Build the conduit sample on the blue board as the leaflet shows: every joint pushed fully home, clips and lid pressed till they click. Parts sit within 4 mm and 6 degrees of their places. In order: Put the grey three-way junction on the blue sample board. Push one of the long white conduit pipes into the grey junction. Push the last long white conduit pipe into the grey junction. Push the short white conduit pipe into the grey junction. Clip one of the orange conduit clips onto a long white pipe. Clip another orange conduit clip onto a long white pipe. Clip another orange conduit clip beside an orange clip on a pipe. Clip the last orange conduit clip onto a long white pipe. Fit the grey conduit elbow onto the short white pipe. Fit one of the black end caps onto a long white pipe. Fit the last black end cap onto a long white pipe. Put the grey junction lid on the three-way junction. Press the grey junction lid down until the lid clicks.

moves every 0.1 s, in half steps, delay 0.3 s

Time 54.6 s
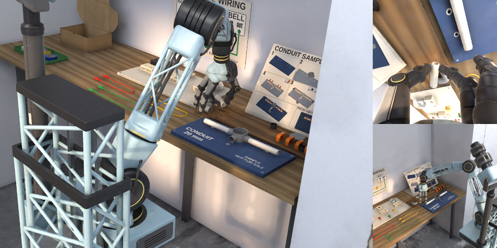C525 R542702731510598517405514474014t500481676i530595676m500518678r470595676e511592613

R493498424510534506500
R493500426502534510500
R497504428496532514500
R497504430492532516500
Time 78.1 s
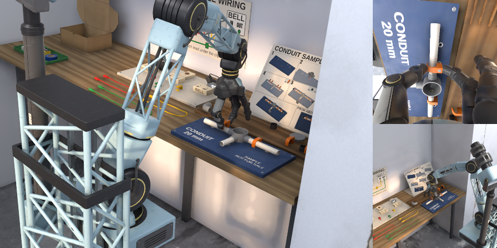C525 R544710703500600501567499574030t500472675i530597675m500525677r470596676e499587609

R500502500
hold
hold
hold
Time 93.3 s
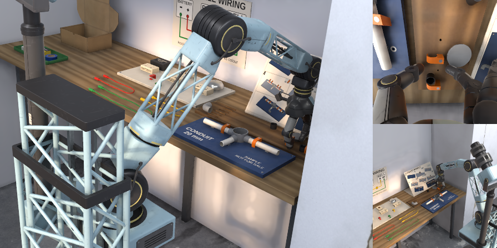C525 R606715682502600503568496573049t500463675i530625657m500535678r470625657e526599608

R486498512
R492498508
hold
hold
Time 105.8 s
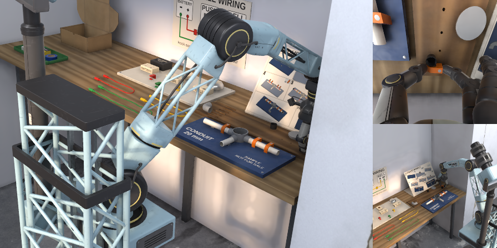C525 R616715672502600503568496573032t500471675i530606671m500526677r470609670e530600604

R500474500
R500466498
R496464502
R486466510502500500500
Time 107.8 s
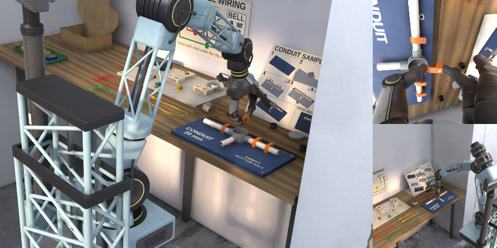C525 R558702699518597518565474571031t500471675i530595676m500526677r470602673e489582598

R429518539484500518500
R458532523490500512500
R482534510
R496520502
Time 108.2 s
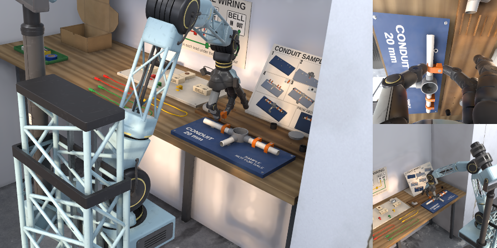C525 R539704708504600504567495574031t500471675i530595676m500526677r470602673e494585607

hold
hold
hold
hold
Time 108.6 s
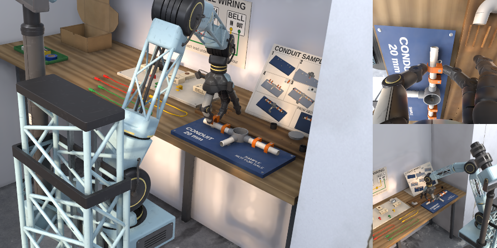C525 R535709710500600501567499574031t500471675i530595676m500526677r470602673e497588612

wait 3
R502506502t500515495i500502499m500479493
R504512506t500521493i500501499m500471489
R504514506m500470488
R502512504i500499500r500499500
R500512500i500499501
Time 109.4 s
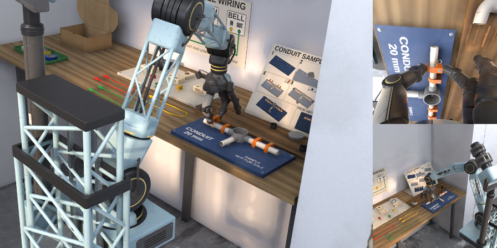C525 R535709710500600501567499574031t500471675i530595676m500525677r470602673e498588612

R500512500r500498501
Rr500497501
hold
Rt500521492i500499500r500497501
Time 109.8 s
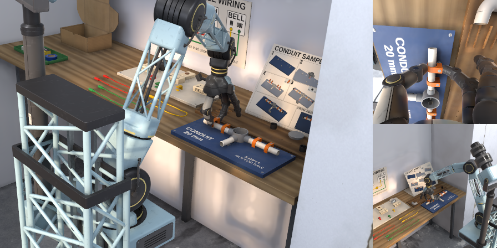C525 R535712711500600501567499574030t500472675i530596676m500525677r470601674e499589614

Rr500496501
R500502500
R500504500498500500500
R502508500498500502500
R502510500
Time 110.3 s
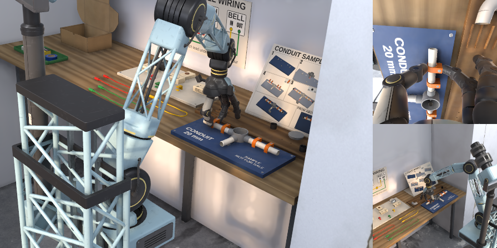C525 R535713711500600501567499574030t500472675i530594676m500525677r470595676e499589614

R502510500498500502500
R500516500
R502518500498500502500
R502520500498500502500
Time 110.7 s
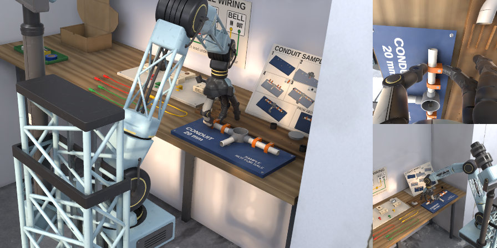C525 R535714711499600500567501574030t500472675i530594676m500525677r470594676e500589615

R502500500500500500500
R500500500500500500500
hold
hold
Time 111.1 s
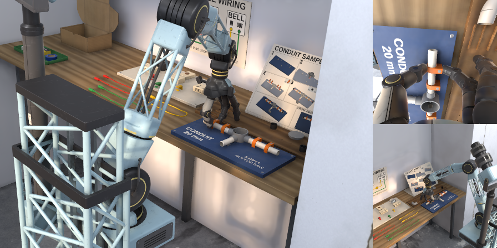C525 R535714711498600499567502574030t500471675i530594676m500524676r470594676e501590616

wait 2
R502500498498500500500t500519494m500473490
R502498498t500508498m500487496
Rt500499500m500499500
Rm500501500
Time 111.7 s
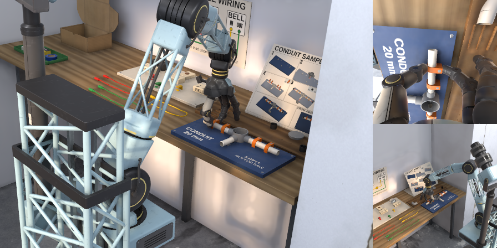C525 R535714711498600499567502574030t500472675i530594676m500525677r470594676e501590616

Rt500499500
R500498498
R500488500t500498500i500504498m500502500r500504498
R500476500t500494500i500509496m500506500r500509496
R500464500t500494500i500518490m500508500r500519490
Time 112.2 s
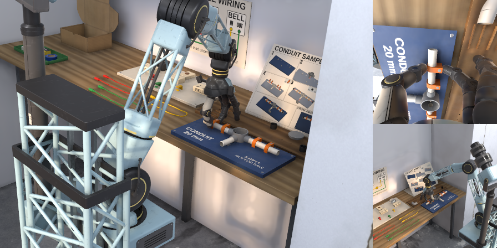C525 R535714711498600498567503574034t500470675i530594676m500527677r470594676e501590616

R500458500i500520488m500506500r500519489
R500472500i500518488r500517488
R500490500i500512491r500512491
R500500500t500499500i500507494r500508494
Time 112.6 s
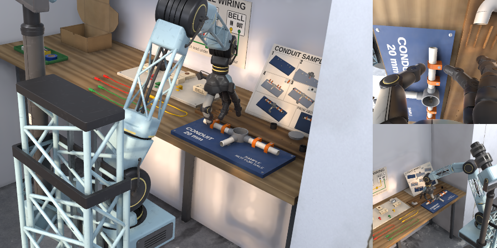C525 R535709711498600498567503574044t500465676i530604672m500532677r470604671e499589615

hold
R500498502502502500500t500501500i500503497r500502498
R496496514510508496500t500504500m500496500
R493494526518516492500
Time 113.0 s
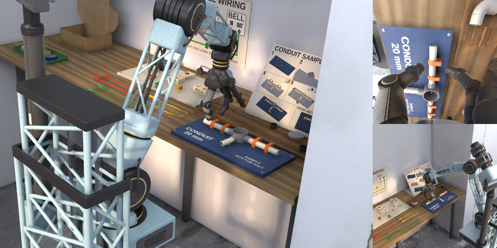C525 R535706711498600498567503574049t500463676i530621660m500535677r470623658e498588614

R489490534524522490500
R491492536526522491500t500502500m500497500r500502498
R491490534526522493500t500509498i500501499m500487497r500499500
R491490534526522493500t500501501i500504496m500499501r500503497
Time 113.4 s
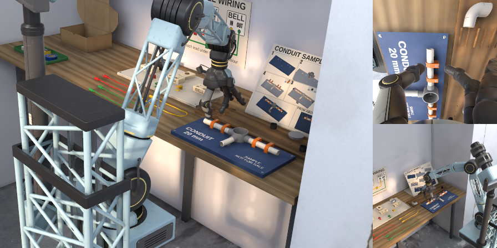C525 R535705714501600505571496570044t500466676i530621661m500532677r470622659e496587612

R491492536528522495500t500506499i500503498m500492499r500502498
R489492538528522497500t500497501i500505496m500505502r500505496
R491494542526524501500i500504496r500505496
R489498546522526504500
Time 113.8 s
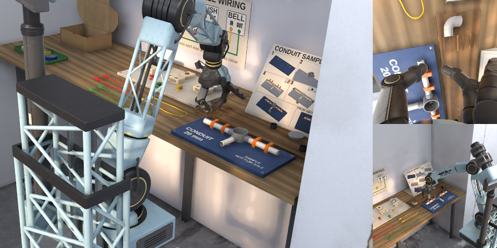C525 R533703721507598520580483557031t500470675i530620661m500525676r470619662e491585609

R489500552518528510500i500502498r500503497
R489502556514528516500i500505496
R489506558510528520500m500501500
R489508556506526520500i500502498
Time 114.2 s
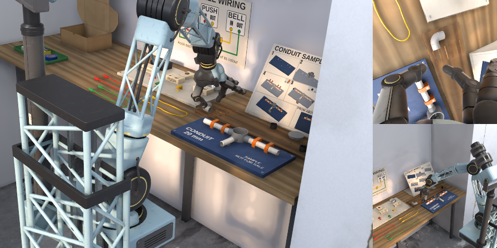C525 R531702731514592536590473535037t500469676i530622660m500529678r470623658e487584609

R491512548504524518500
R491516540504520516500
R496514524504512510500
hold
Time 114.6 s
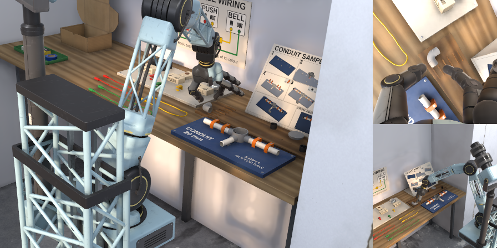C525 R528703743509591540598484514038t500468676i530625656m500530678r470624657e491587617

hold
hold
R500514500500500498500
R502530500502502496500
